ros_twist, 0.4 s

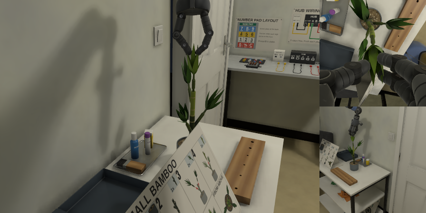R 545 -861 444, 0 24 -97, -97 24 6, 11, tips 0 -16 176, 15 16 178, -15 19 178. Base. Camera 733 18 613, -8 -92 -39, -100 9 -1

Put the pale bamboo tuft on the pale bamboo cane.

twist: {linear: {x: -0.003, y: -0.010, z: -0.022}, angular: {x: 0.02, y: -0.01, z: -0.02}}
gripper: {position: 0.000}
thumb: {thumb_x: 0.000, thumb_y: 0.000, thumb_z: 0.000}
index: {index_x: 0.000, index_y: 0.000, index_z: 0.000}
middle: {middle_x: 0.000, middle_y: -0.003, middle_z: -0.003}
cmd_vel: {linear: {x: 0.000, y: 0.000}, angular: {z: 0.000}}
